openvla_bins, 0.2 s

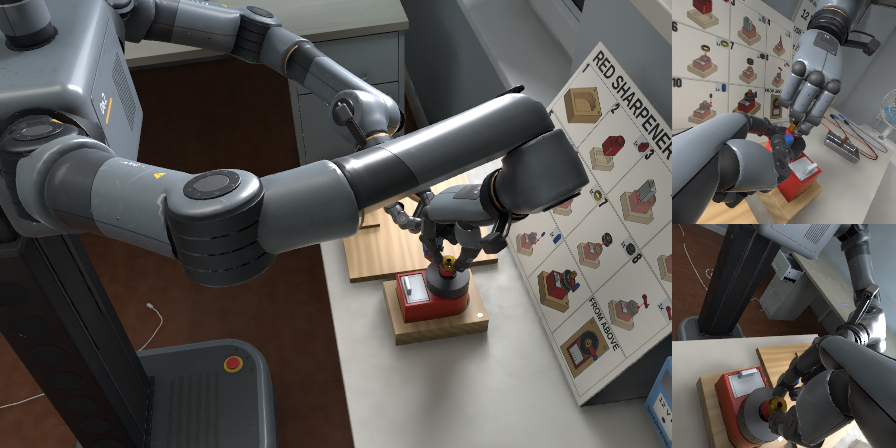R 154 45 919, 7 71 70, -72 -45 53, 3, tips 15 32 123, 25 61 124, 6 44 71, -13 40 63. L 86 22 985, -23 94 -24, -95 -17 25, 0, tips 35 -77 94, 30 -110 121, 6 -40 65, -13 -37 60. Base. Camera 1690, -7 -70 -71

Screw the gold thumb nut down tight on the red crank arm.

129 129 128 134 188 189 0 128 128 128 128 128 128 128 128 127 128 128 127 128 128 128 128 128 128 0 128 128 128 128 128 128 128 128 128 128 128 128 128 128 128
